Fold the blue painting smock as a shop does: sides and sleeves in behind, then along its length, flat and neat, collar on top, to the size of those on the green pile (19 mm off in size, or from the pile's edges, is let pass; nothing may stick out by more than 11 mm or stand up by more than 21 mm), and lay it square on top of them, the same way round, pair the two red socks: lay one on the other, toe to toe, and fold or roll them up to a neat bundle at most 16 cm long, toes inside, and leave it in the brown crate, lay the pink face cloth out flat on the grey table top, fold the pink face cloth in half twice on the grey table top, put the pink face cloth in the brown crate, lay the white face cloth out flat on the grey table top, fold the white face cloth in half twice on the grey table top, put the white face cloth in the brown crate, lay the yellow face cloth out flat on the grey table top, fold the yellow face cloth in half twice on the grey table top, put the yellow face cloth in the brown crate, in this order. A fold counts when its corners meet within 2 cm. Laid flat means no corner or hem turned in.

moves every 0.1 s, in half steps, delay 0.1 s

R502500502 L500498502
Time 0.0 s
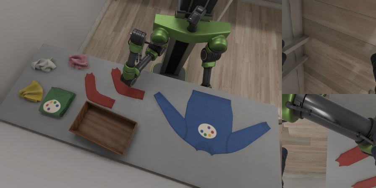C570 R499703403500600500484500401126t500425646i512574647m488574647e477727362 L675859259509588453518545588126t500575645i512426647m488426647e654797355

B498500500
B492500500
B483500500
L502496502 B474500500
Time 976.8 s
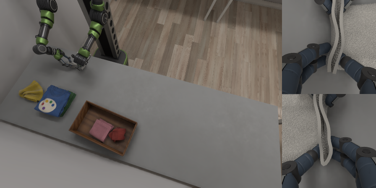C570 R342754406546583469472480406003t500487648i512507648m488507648e324676488 L364753399444583498528521594002t500513647i512495647m488492648e424676459

R486498453 L488498453
R485498455 L485498455
R485498455 L485498455498500500500
R485498455 L485498455
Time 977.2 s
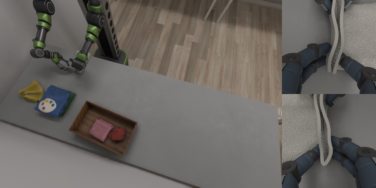C570 R340754399546583468472479406003t500487648i512507648m488507648e322674482 L362754392444583498528521594002t500513647i512495647m488492648e421674452

R485498455 L487498455
R487498455 L487498455498500502500
R487498455 L487498455
R485498455 L485498455
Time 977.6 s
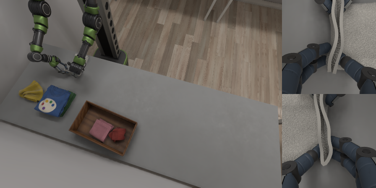C570 R337754390546583468472479406003t500487648i512507648m488507648e320670471 L359754383444583497528522594002t500513647i512495647m488492648e417670443

R485498455498500502500 L485498455
R487498457 L487498457
R491498470 L493498470
hold
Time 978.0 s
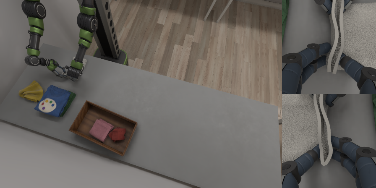C570 R335754382546583467473478406003t500487648i512507648m488507648e318664460 L357754375443582497528522593002t500513647i512495647m488492648e413663432

hold
hold
hold
hold
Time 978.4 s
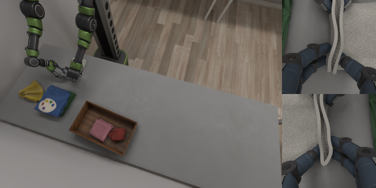C570 R334754381545583467473478406003t500487648i512507648m488507648e317662457 L357754374444582497528522593002t500513647i512495647m488492648e412661429

L500498502
hold
L499496504
hold
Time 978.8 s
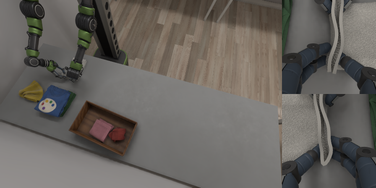C570 R334754381545583467473478406003t500487648i512507648m488507648e317661457 L356754374444582497528522593002t500513647i512495647m488492648e412661429

hold
hold
hold
R503492507498500500500 L503492509498500502500
R504484513496500501500 L504484515496500501500
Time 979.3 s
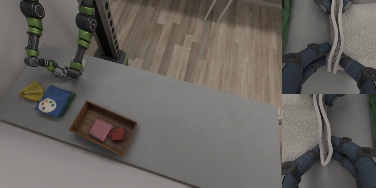C570 R334754381545583467473478406003t500487648i512507648m488507648e317662457 L356754374444582497528522593002t500513647i512495647m488492648e412662429

R505480519494498501500 L507480519494498501500
R504478521491498503500 L505478519491498503500
R505478519 L504478521491498503500
R505480517494498501500 L505480519
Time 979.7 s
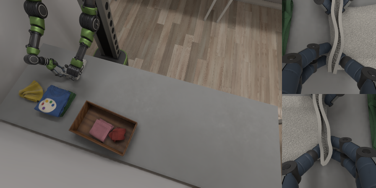C570 R335751383545582465473474407003t500487648i512507648m488507648e319666465 L357751376443582494527526593002t500513647i512495647m488492648e415667437

R506480515494498501500 L505480519493500503500
R505480517492498501500 L505480517493498503500
R504478521491498503500 L506478523491498503500
R505478527491498503500 L507478528491498503500
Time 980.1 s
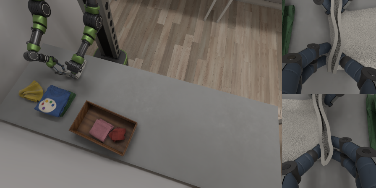C570 R335748385544581462475470408003t500487648i512507648m488507648e320670472 L358747379442581490526530592002t500513647i512495647m488492648e418671445

R507478530491498503500 L507478532491498503500
R509478528489498502500 L507478532491498503500
R507480528489498502500 L507478530489498502500
R507480528489498502500 L509478528489498502500
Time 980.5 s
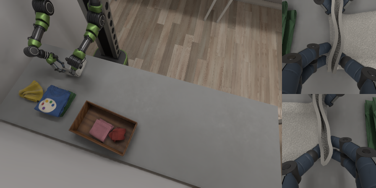C570 R336744390544579458476465409003t500487648i512507649m488508648e322674481 L359743384441579485524535590002t500513647i512495647m488492648e422674454

R507480528491498503500 L509480530491498503500
R507480530491498503500 L507480532491498505500
R507484532489498502500 L506486534489498504500
R509490532487498502500 L508492534487498504500
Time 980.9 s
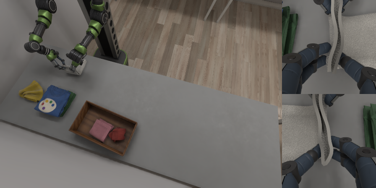C570 R338740395543578454478459411003t500487648i512507649m488508648e324676489 L360740389440577479522541589002t500513647i512495647m488492648e425677463

R509494532487498502500 L508496534487498502500
R508496534487498502500 L508496534487498504500
R506498534487498504500 L508496536489498504500
R508498534487498504500 L508496536487498504500
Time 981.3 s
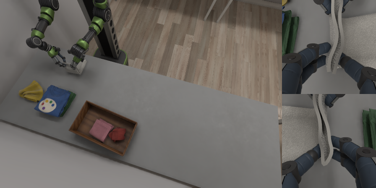C570 R339739401542574448480452415003t500487648i512507649m488508648e325678501 L361739395439574472520549585002t500513647i512494647m488492648e430678474

R509496532487498504500 L508496536487498504500
R509496532487498502500 L508498536487498504500
R507504532487498502500 L508504534487498504500
R507510532487498502500 L509510530487500504500
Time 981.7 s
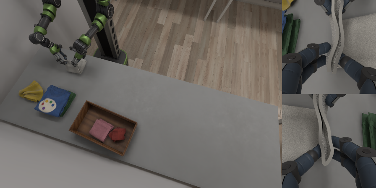C570 R340739406542571443481446418003t500487648i512507649m488508648e326679508 L363738401438571466518555582002t500512647i512494647m488492648e434679481

R505514529485498504500 L507514530487500502500
R507516530485498504500 L507516530486500502500
R507516530485498504500 L507516530485498504500
R507514528485500504500 L507516530485498504500
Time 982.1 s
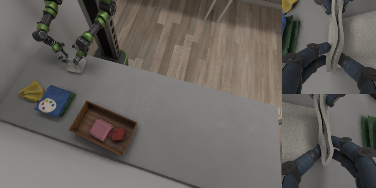C570 R341741411541567438483439423003t500487648i512508649m488508648e328678516 L364740406437567461517561577002t500512647i512494647m488492648e438678488

R505516527485500504500 L507516530487498504500
R505516527487500504500 L507516530487500504500
R506516525487500502500 L506516525487500502500
R504516523489500502500 L506516523489500502500
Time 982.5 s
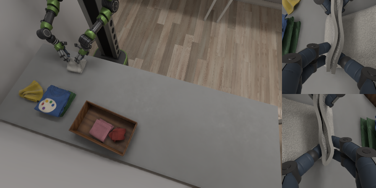C570 R342744415540562433485432428003t500487647i512508649m488508648e329678523 L365743411436562454515568572002t500512647i512494647m488492648e442677495

R504516521491500503500 L505516519491500503500
R505516519491500503500 L505516517491500503500
R505518519491500503500 L503516517491500503500
R505518519491500503500 L505518519492500501500
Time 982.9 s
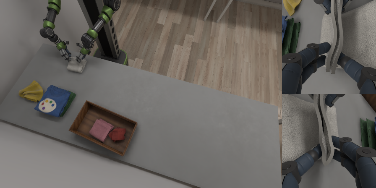C570 R343747419539558429486427433003t500487647i512508649m488508648e329677530 L366747414435558450514573567002t500512647i512494647m488492648e446676499

R503518517491500503500 L505518519492500501500
R503516517492500501500 L503516517492500501500
R502510513 L502510513
hold
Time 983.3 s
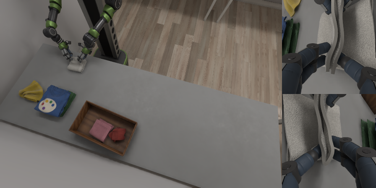C570 R344750422539555426487424436003t500487647i512508649m488508648e330676532 L366749417435555448513576564002t500512647i512494648m488492648e448675500

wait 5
L500500500
hold
hold
hold
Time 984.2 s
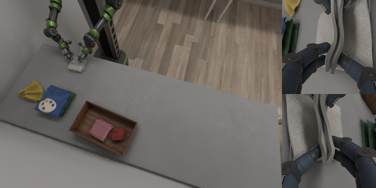C570 R344750422539554426487423437003t500487647i512508649m488508648e330676533 L366750418435555447513576563002t500512647i512494648m488492648e448675500

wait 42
R501502504 L501504504
R503506507 L503506507
R503510509 L503508509
R503510509 L503508509
R503508509 L503508509
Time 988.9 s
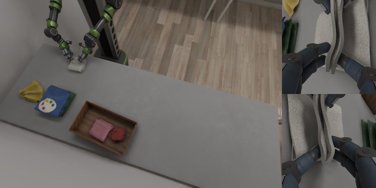C570 R344751423539554426487423437003t500487648i512507649m488508648e330676533 L366751418435555447513576563002t500512647i512494648m488492648e449675500

R503508509 L503508507
R503508507502500500500 L503508507
R503508507 L501508506
R501506506502500500500 L501508506502500500500
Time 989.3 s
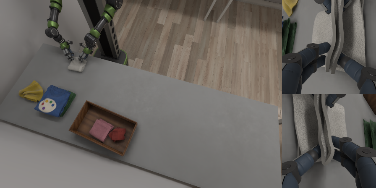C570 R344753424539555426487424437003t500487648i512507649m488508648e330676534 L367753419435555447513576563002t500512647i512494648m488492648e449675501

R501506506502500500500 L501508506
hold
R501502504
hold
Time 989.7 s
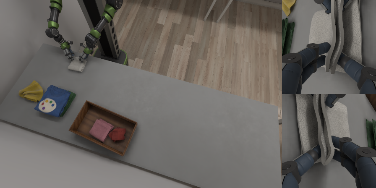C570 R345754425539556427487424436003t500487648i512507649m488508648e330676534 L367754420435555448513576564002t500512647i512494648m488492648e449675501

hold
R500500500
hold
R500498498t500508496i500495497m500496497 L500498500t500494497i500503498m500504497
R500496498t500501497i500503498m500503498 L500496498t500500498i500496499m500497498
R498494498t500496498i500509498m500508498 L500494498t500505499i500490499m500492498
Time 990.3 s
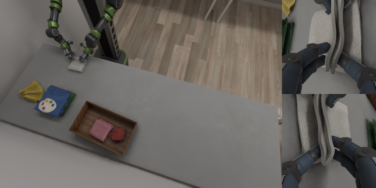C570 R345754425539556427487424436003t500487648i512507649m488508648e330676534 L367754420435555448513576564002t500512647i512494648m488491648e449675501

R498494498t500494498i500509498m500509499 L501494496t500506499i500490499m500492499
Ri500509499m500508500 L500496498t500506500i500491500m500493500
Rt500497500i500504500m500504500 Lt500503500i500496500m500497500
Rm500501500
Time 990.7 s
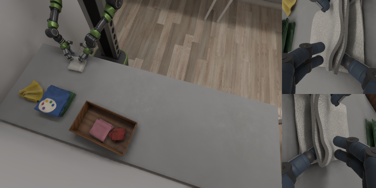C570 R344754425539556427487425436018t500482645i512517646m488517646e330676533 L367753420435555448513576564017t500518645i512483646m488483647e449675501

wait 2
R501498504502500498500 L501498504504500499500
R501500508506500499500 L503498509506500499500
R502500511506500499500 L504498511506500499500
R502500513506500499500 L504500513506500499500
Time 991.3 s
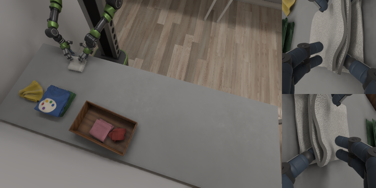C570 R344754425539557427486426435019t500481645i512518646m488517646e330676533 L367753420435556449513575565018t500518645i512483647m488483646e449675501

R502498513507500497500 L504500513507500497500
R500498512509500497500 L504500513509500497500
R500498512 L504498511
R502500514506500499500 L504498513506500499500
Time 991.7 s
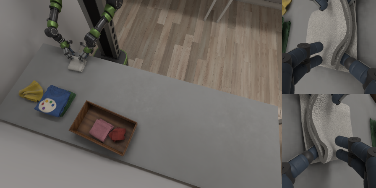C570 R345754427540559430485429431019t500481645i512518646m488517646e330676534 L368753422436559451514572568018t500518645i512483647m488483646e449675501

R501500516506500499500 L506498513506500499500
R502498514506500499500 L506498515506500499500
R500498514506500499500 L508500514506500499500
R500498514 L506498513
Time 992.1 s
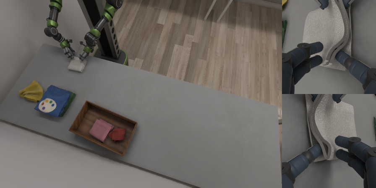C570 R345754430540562432485432429019t500481645i512518646m488517646e330675535 L369753425436562454515569571018t500518645i512483647m488483646e450674502

R499496516 L508496514
R501494518 L509494518502500500500
R501492520 L509492518
R499492520 L509492518
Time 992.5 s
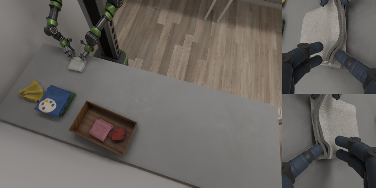C570 R345753433540563433485433427019t500481645i512518646m488517646e331675537 L370753427436563455515567573018t500518645i512483647m488483646e451674504

R499492520 L509492518
R499492520 L509494518
L506496511
hold
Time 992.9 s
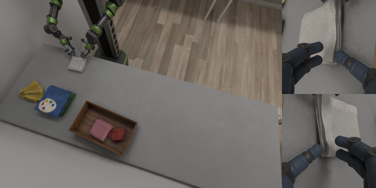C570 R344752436540563433485433427019t500481645i512518646m488517646e331674540 L372751430436563455515567573018t500518645i512483647m488483646e453673506

hold
hold
R504494503515500496500t500496500i500504500m500505500 L495494505513500496500t500505500i500495500m500495500
R507488505527500495500t500487500i500513500m500513500 L492488509525500494500t500513500i500487500m500487500
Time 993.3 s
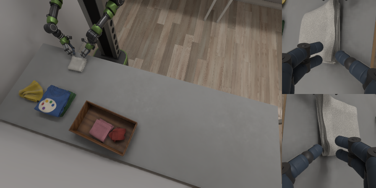C570 R344751437540563433485433428019t500481645i512518646m488517646e332674541 L372751431436563455515567573018t500518645i512483647m488483646e454672506

R509484506536500492500t500480500i500520500m500520500 L488484510536500492500t500520500i500480500m500480500
R509486506538498492500 L488486508538500492500m500483500
R506494499536498492500 L489492502536500492500
R503500492532500493500 L491500494532500493500
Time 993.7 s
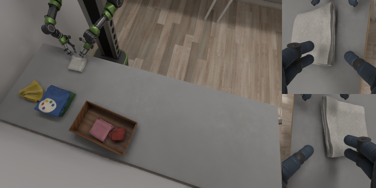C570 R346749438543573446482448416052t500465646i512533647m488533647e330675535 L370749433439572468517552584051t500535646i512467647m488467647e450674503

R502506486530500493500 L492506488529502495500
R503506484528500493500 L492506486527502495500
R503508484527500495500 L492508486527500495500
R500508486525500494500 L494508487525500494500
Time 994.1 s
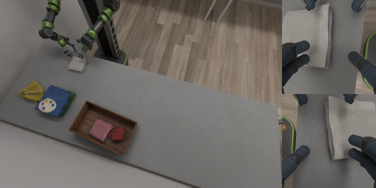C570 R346750437546580461481466408059t500461645i512538646m488537646e329678525 L369750432442579482519534592059t500539645i512463646m488462646e443677495

R502510490519498495500 L495510493519500495500
R501512496 L498512498
R502516500504500499500 L500514500504500499500
R502516502502500500500 L500516502502500498500
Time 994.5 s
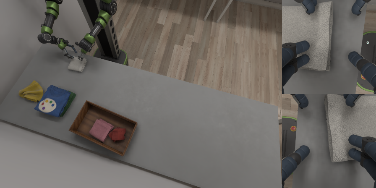C570 R347752434549583471480478404059t500461645i512538646m488538646e328678516 L368752430444582492520522596059t500539645i512463646m488462646e438678489

R502516500502500500500 L500516502502500498500
R500514500502500500500 L500516500
R500516500 L500516500502500500500
R500514500502500500500 L500514500502500500500
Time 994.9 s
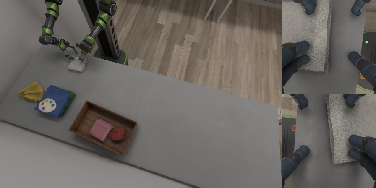C570 R347755435549583473480480404059t500461645i512538646m488538646e327679514 L368755430445583494520520596059t500539645i512463646m488462646e437678487

L500510502502500500500
R502504502502500500500
hold
hold
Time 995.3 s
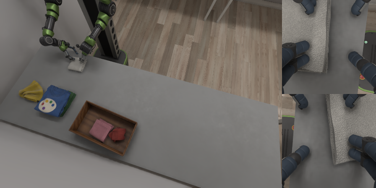C570 R347757434548583474480481404059t500461645i512538646m488538646e327679513 L368757430444583495520519596059t500539645i512463646m488462646e437678486

hold
R504498511500502500500 L505500509500502500500
R509498520 L507498517
R511500528500504500500 L510498526500504500500m500500501
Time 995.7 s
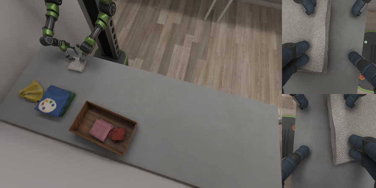C570 R347757435548583473480481404060t500461645i512538646m488538646e327679513 L368757430444583495520519596059t500539645i512463646m488462646e437678486

R511500530 L511500528
R511500530500504500500 L512500526500504500500
R511498528500504500500m500500501 L512500526500504500500
R511500528500504498500 L512500526500504500500
